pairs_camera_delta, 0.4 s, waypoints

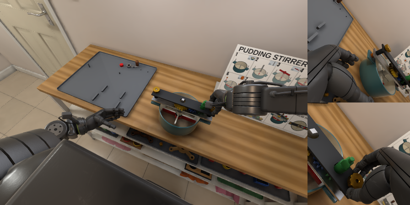R 226 22 514, 0 60 80, 16 -79 59, 26, tips 13 20 104, 20 58 105, 5 58 105, -8 33 55, -18 33 49. L -140 61 528, 99 12 -5, -10 54 -84, 81, tips 13 10 103, 18 -89 104, 3 -90 105, -11 -90 102, -24 -88 86. Base. Camera 589, 0 -59 -81

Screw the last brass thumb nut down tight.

R: position x=+1 y=+0 z=-1 rotation rx=+0.6 ry=-12.1 rz=-15.8 grip=-12 thumb thumb_x=+1 thumb_y=+12 thumb_z=-2 index index_x=-1 index_y=-6 index_z=-1 middle middle_x=+0 middle_y=-4 middle_z=-1 ring ring_x=+0 ring_y=+0 ring_z=+0 little little_x=+0 little_y=+0 little_z=+0 | L: position x=+0 y=+0 z=+0 | base forward=+0 left=+0 turn_left=+0.0
